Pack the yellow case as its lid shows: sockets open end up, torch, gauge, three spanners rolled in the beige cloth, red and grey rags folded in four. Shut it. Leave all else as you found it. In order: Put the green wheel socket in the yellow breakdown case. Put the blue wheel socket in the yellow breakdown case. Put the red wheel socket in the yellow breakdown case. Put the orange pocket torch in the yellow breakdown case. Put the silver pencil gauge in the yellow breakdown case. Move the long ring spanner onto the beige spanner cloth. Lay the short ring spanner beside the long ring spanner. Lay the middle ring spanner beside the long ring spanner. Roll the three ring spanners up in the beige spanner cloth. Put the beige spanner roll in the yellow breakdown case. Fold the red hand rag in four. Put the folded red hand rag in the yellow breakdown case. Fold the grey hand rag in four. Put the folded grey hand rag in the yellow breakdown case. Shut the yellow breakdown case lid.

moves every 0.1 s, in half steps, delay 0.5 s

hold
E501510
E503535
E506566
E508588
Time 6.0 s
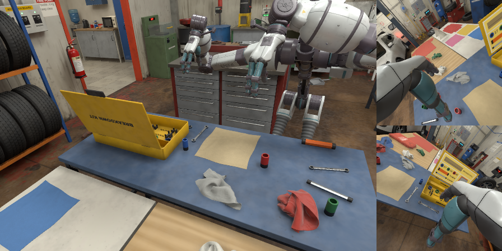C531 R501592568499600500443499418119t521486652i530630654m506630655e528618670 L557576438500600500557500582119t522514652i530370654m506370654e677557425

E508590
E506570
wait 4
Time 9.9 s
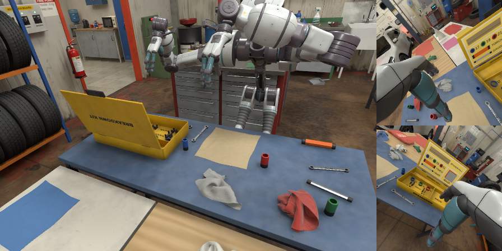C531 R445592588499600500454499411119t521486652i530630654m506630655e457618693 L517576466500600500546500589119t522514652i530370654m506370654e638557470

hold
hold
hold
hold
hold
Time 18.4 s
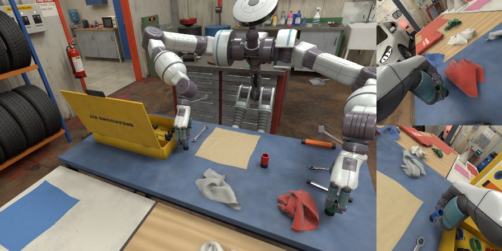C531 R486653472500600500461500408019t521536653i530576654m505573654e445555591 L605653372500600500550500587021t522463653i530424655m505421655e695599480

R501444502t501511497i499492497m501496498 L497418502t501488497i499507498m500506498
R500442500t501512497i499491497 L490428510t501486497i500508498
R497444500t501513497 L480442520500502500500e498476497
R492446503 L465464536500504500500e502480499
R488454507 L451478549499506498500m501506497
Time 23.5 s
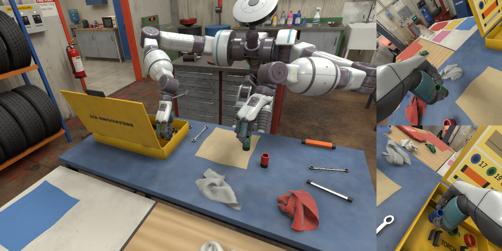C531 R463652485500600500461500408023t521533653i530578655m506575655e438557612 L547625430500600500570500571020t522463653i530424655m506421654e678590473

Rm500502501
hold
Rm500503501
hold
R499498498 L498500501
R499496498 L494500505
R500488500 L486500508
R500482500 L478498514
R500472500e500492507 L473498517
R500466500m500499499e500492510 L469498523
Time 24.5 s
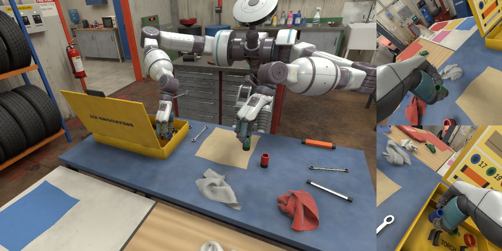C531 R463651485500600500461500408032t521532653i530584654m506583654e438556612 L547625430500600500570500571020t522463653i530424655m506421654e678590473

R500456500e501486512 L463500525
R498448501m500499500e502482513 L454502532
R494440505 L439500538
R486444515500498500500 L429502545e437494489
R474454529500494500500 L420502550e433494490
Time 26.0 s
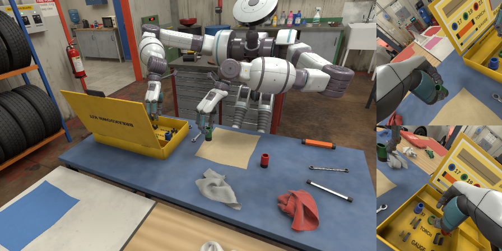C531 R450630500500600500469500405032t521532653i530584654m506584655e436555637 L509627454500600500570500571020t522463653i530424655m506421654e643590469

R447492562502490499500 L418504551e418496521
R445492561500490500500 L418502551
R447494562500490500500 L421504551
R447492562500490500500 L419502552
R447492562500490500500 L418504551e415494536
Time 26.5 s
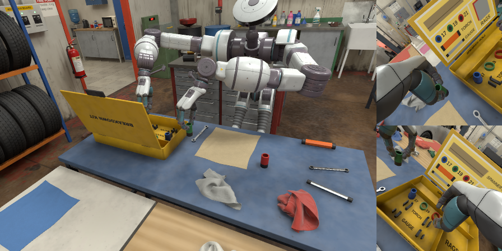C531 R434628517500600500479499402032t521532653i530584654m506584655e436566659 L486628469500600500570500571020t522463653i530424654m506421654e618589473

R445496563502490499500 L418504551e419492538
R448498564502490499500 L418502551e421492541
R449502565500488500500 L423506550e428482541
R449502565500488500500 L431510544e433468540
R452504566500488500500 L448522534e449482533
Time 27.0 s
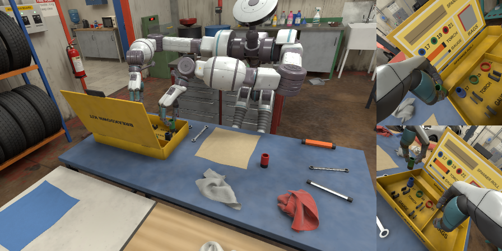C531 R422626532500600499487499401032t521532653i530584654m506584655e437574671 L468629481500600500570500571020t522463653i530424654m506421654e600588479

R451504564501488502500 L468536521e470508520
R454506562503486500500 L488550507e490526507
R457506557502488499500 L497554500e498530501
R465504546500490500500 L499544498e504522499
R473504535 L501534502
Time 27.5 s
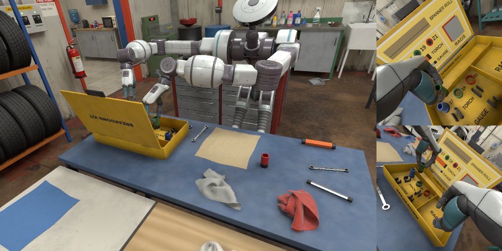C531 R407626550500600499498499400032t521532653i530584654m506584655e442585684 L446631494501600500570500571020t523463653i530424654m506421654e578583491

R486502521503496500500 L501518502
hold
hold
R502498499500500500500
hold
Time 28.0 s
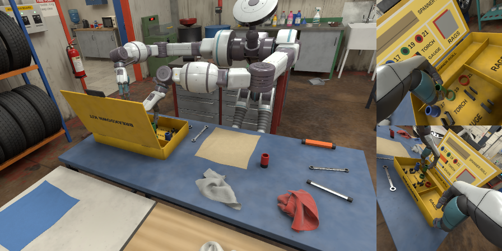C531 R397628564500600499508499400032t521532653i530584654m506584655e444590688 L443643496500600500570500571020t523463653i530424654m506421654e577589492

R500500500
L498502501
L498506501
L498510501
L498512501
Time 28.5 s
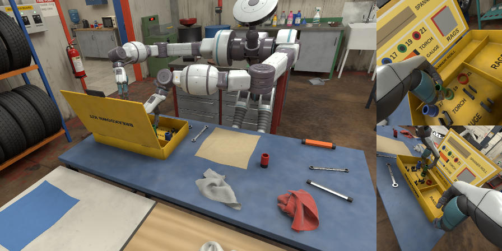C531 R395628566500600500509500400032t521532653i530584654m506584655e444590688 L443644496500600500570500571020t523463653i530424654m506421654e577590492

L498516501
L500520500
L500522500
L502526499t500486496i499506498m500505498
L500528497
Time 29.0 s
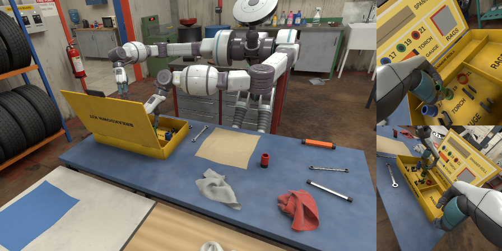C531 R395628566500600500509500400032t521532653i530584654m506584655e444590688 L443645496500600500570500571020t523463653i530424654m506421654e577591492

L500520497
hold
L503508498t497488497i500504499m501507498
hold
hold
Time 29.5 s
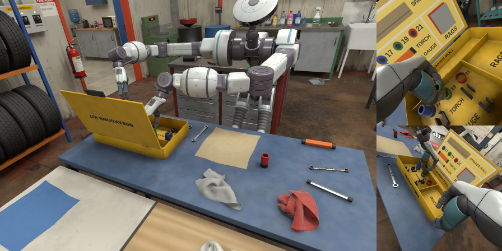C531 R395628566500600500509500400032t521532653i530584654m506584655e444590688 L442649497500600500571501571018t524462652i530426654m506421654e576593493

L502506496
L503504498
L503500498
L500496497
L499494498
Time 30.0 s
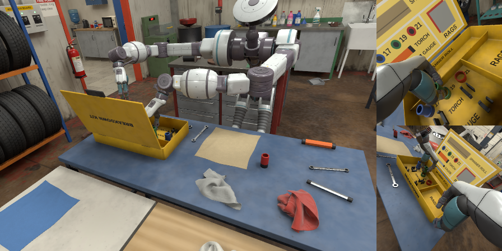C531 R395628566500600500509500400032t521532653i530584654m506584655e444590688 L442650497499600500571501571018t524461652i530426654m506420654e576594493

L497492502
hold
L498496504
hold
Lt498489497m500509497
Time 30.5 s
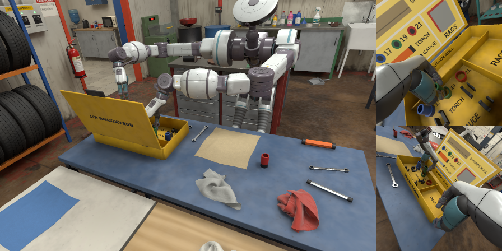C531 R395628566500600500509500400032t521532653i530584654m506584655e444590688 L443650496500600500570500571018t523462652i530426654m507420654e577594492

hold
hold
L498498501
L497500502
L497502502
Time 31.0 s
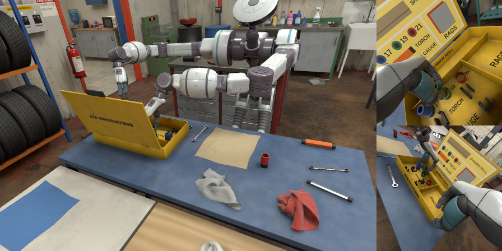C531 R395628566500600500509500400032t521532653i530584654m506584655e444590688 L442649497500600500570500571018t523462652i530426654m507420654e576593493

L498506501e498496501
L500508500
L501510502
L501510502
L500508500
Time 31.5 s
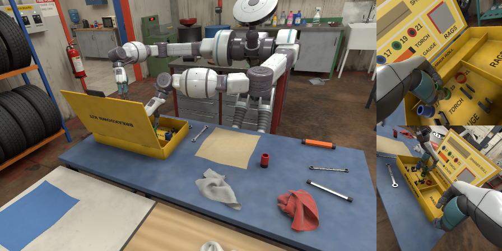C531 R395628566500600500509500400032t521532653i530584654m506584655e444590688 L442649497500600500570500571018t522462652i530426654m506420655e575593493

L499504498
hold
hold
hold
L500502500
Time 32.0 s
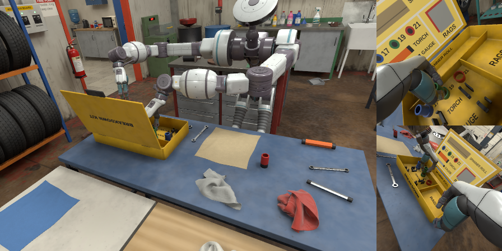C531 R395628566500600500509500400032t521532653i530584654m506584655e444590688 L442651497500600500570500571018t522462653i530426653m506420655e575594493

L500504500
hold
hold
L500500500
hold
Lt499491498i500502500m500507497
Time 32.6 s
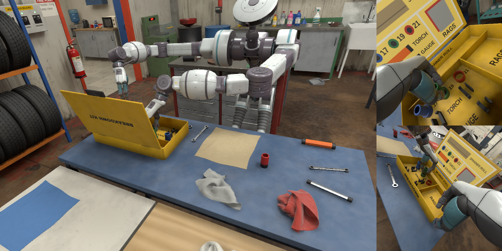C531 R395628566500600500509500400032t521532653i530584654m506584655e444590688 L442652497500600500570500571018t522462653i530426653m506420655e575594493

L500500500t499497499i500501500m500503499
Lt500501500i500499500m500499500
hold
Li500499500m500499500
Lt500501500i500498500m500499500
Lt500503500i500496500m500497500
Lt500506500i500492500m500495500
Li500492501m500494500
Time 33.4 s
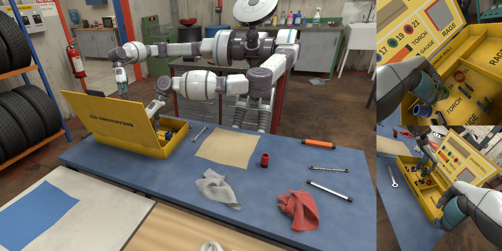C531 R395628566500600500509500400032t521532653i530584654m506584655e444590688 L442653497500600500570500571021t522464653i530426654m506419655e575595493

Li500494501
Lt500501500m500495500
hold
Li500499500m500495501
hold
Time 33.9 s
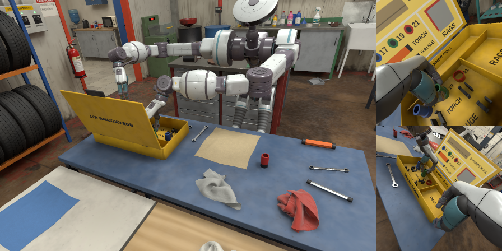C531 R395628566500600500509500400032t521532653i530584654m506584655e444590688 L442653497500600500570500571027t522467653i530422654m506417654e575595493

hold
hold
hold
hold
hold
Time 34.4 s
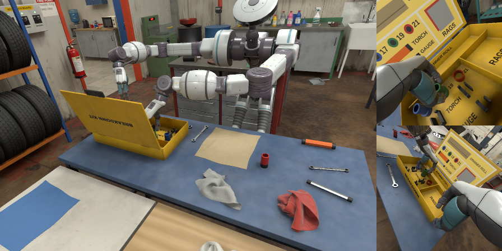C531 R395628566500600500509500400032t521532653i530584654m506584655e444590688 L442653497500600500570500571034t522470653i530416655m506414653e575595493

Lm500497502
L500496500
L500490500
L500482500m500499501
L500474500m500503499
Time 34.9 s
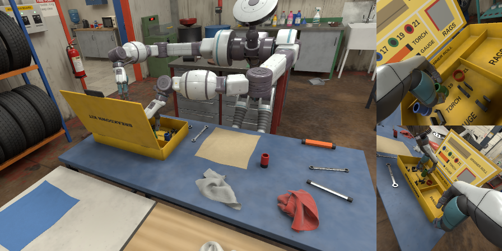C531 R395628566500600500509500400032t521532653i530584654m506584655e444590688 L442653497500600500570500571035t522470653i530415655m506413654e575595493

L500466500
L502458499m500503499e500472497
L505446496
L508432494
L510430493
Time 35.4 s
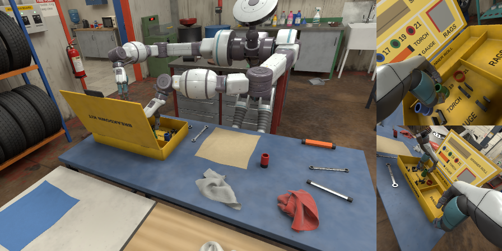C531 R395628566500600500509500400032t521532653i530584654m506584655e444590688 L442649497500600500570500571036t522470653i530415655m506412656e575593493

L509442496
L505464496e503476498
L502482499
hold
L500502500
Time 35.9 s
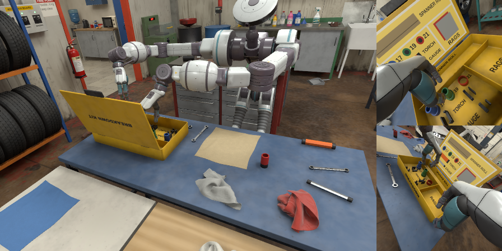C531 R395628566500600500509500400032t521532653i530584654m506584655e444590688 L443635496500600500570501571035t522470653i530415655m506414655e577585492

hold
hold
hold
hold
hold
hold
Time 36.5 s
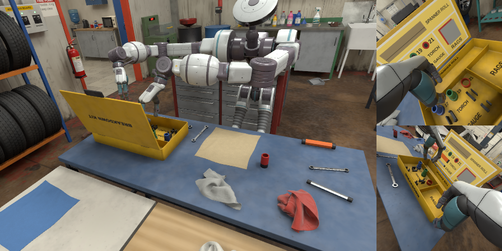C531 R395628566500600500509500400032t521532653i530584654m506584655e444590688 L444630496500600500570500571035t522470653i530415655m506414655e577582491

Re502510499
hold
Re502514499
hold
Re500516497
hold
Re500518497
hold
Re500518497
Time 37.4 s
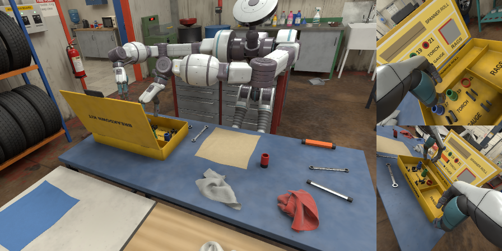C531 R395628566500600500509500400032t521532653i530584654m506584655e444592688 L444630496500600500570500571035t522470653i530415655m506414655e577582491

R502500499e498522491
Re500524493
Re500522493
R500502500e500522493
Re500528490
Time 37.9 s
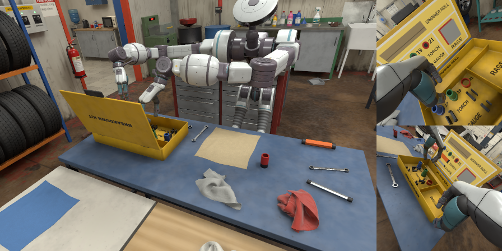C531 R395628566500600500509500400032t521532653i530584654m506584655e444596687 L444630496500600500570500571035t522470653i530415655m506414655e577583491

Re501528492
Re500534487
Re501538484
Ri500501500m500501500e501542482 Lt500501501i500499500m500499500
R503498498t500496500i500504500m500504500e501532484 L508498497t500504501i500495500m500496500
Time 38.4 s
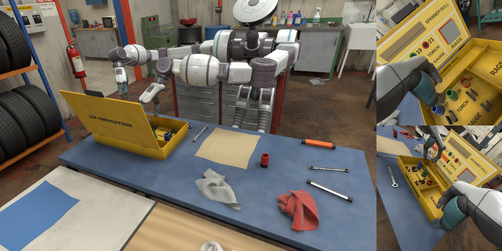C531 R395627566500600500509500400032t521532653i530584654m506584655e444602685 L444630496500600500570500571035t522470653i530415655m506414655e577582491

R506496495t500493500i500508500m500507500e500522487 L518498491t500508500i500492500m500492500
R511490492t500492500i500508500m500508500e498508491 L538492481t500510500i500490500m500490500
R518486487e496494495 L559490471t500509500i500491500m500491500
R524482482e496488498 L578488464
R529480479 L587484460
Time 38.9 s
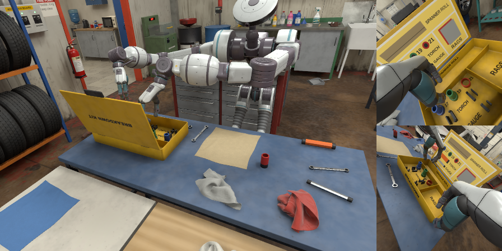C531 R395628566500600500509500400032t521532653i530584654m506584655e444610682 L444630496500600500570500571035t522470653i530415655m506414655e577582491

R541482472500502500500 L592484456e589494456
R556486458 L592486456e590494460
R571490445500504500500 L592486456e591492465
R581492435500506500500 L591486458e587496470
R579492439500506500500 L583488461e579494476
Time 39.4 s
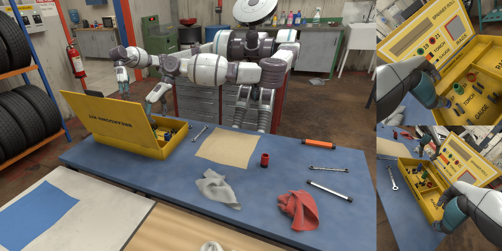C531 R398625564500600500509500400049t521524653i530593654m506593655e444612680 L455628491500600499570501571059t522481654i530403655m506402655e588582484

R568492447499504498500e489460488 L569490469
R557496455499504498500e491492477 L557490473
R557498453497504500500 L558490474
R571496442497506500500 L572488466
R586494431500506500500 L586490458
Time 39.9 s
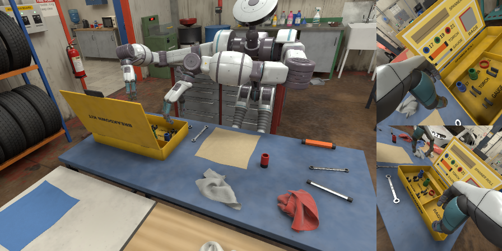C531 R413622552500600501506501400050t521523653i530593654m506593655e441604679 L478625480499600499570501571060t522482654i530402655m506402655e612581475

R592490426500506500500 L593486454e593498491
R592492426500506500500 L594486455e594490495
R590494430500506500500 L592486459
R589492432500506500500 L591488465
R590494430500506500500 L595496470502498499500
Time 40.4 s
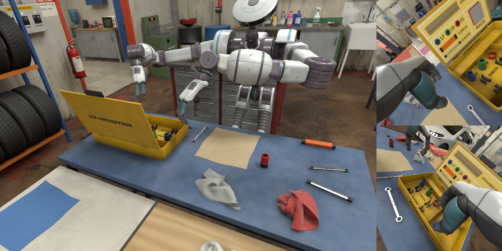C531 R432621538500600500501500400050t521523653i530593654m506593655e438608666 L498621471500600500570501571060t522482654i530402655m506402655e634581470

R591494428500506500500 L599500476502496499500e597500510
R592496429500506500500 L601506485502494499500e595500514
R592500432500504500500 L600508490500494500500e599504519
R593502434 L600512493500492500500e597508523
R593506434500502500500 L601512495499492498500e595506527
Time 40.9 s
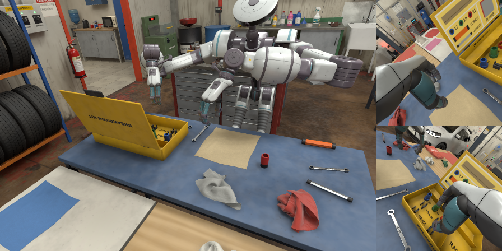C531 R453619521500600500496500400050t521523653i530593654m506593655e437619645 L519619461499600500570501571060t522482654i530402655m506402655e653580470

R592506432 L601512495500492497500e593504531
R592506432498502501500 L601512495502494499500
R593506434498502501500 L601512495502494499500
R593508434500504500500 L601514495502492499500
R592506432 L600510493500492500500
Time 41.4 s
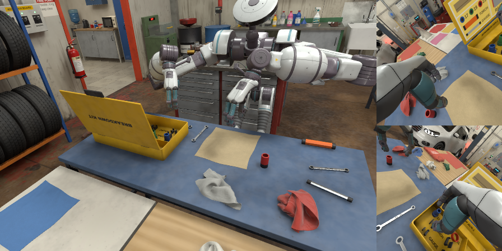C531 R477618503500600500491500400050t521523653i530593654m506593655e441626617 L545620457499600500567501574060t522482654i530402655m506402655e679582474

R592506432500502500500 L601512495500492500500e591500555
R593506434498502501500 L601512495502494499500e591496559
R591506435 L601512495502494499500
R593506434498502501500 L601512495502492499500
R592504432e560490420 L601510495500492500500
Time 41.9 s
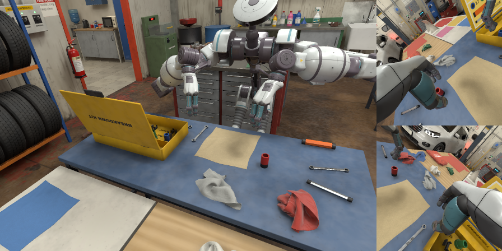C531 R500620486500600500489500401050t521523653i530593654m506593655e451629591 L571623456500600500562500579060t522482654i530402655m506402655e703584483

R592506432500502500500e563488423 L602512494500492500500
R590506433e565490427 L602512494500492500500
R593508434497504500500e570492430 L599514496502494499500
R593508434e571488435 L594518500502494499500
R591508435e553460441 L588528507500492500500
